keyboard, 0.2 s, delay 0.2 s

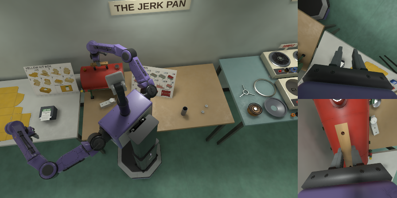R -437 1232 1036, 1 100 1, 12 1 -99, 27. L -796 1225 367, 0 100 0, -87 0 -49, 32. Base. Camera 1591, 0 88 48, 100 0 0

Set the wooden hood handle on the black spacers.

R> x10
